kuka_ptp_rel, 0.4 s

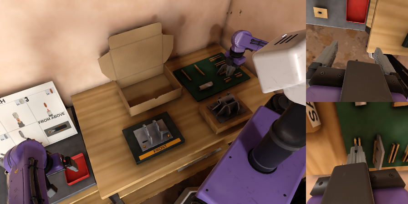R joints 95 105 86 111 -55 -111 -33, 359 -532 77, 0 0 -100, 96 -26 0, 5. L joints 155 47 15 96 -26 -77 10, 523 373 165, 10 -10 -99, -42 -90 5, 94. Torso joints 710. Base. Camera 104 313 860, 44 -43 -79, -74 -67 -4

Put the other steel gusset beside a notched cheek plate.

R: PTP_REL {A1 2.09, A2 -2.90, A3 4.18, A4 5.42, A5 7.59, A6 -8.18, A7 -3.59}
R: GRIP(0.5)
